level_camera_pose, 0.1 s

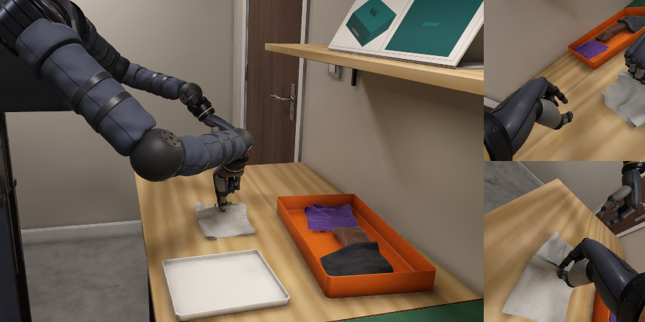R -43 473 1174, 1 100 -1, -26 1 97, 0, tips 15 37 124, 17 51 125, 6 45 63, -10 43 56, -22 42 51. L -43 403 1394, 3 97 -24, -100 4 3, 10, tips 15 -29 124, 16 -65 126, 6 -44 74, -10 -40 66, -22 -39 60. Base. Camera 520, 1 28 96, 100 -2 0
R489618543501600499474501597000t500500500i500500500m500500500r500500500l500500500 L489601598503597476400504503010t500500500i500500500m500500500r500500500l500500500 B500500500

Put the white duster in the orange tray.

R489616543t502520493i504482492 Lm500500499
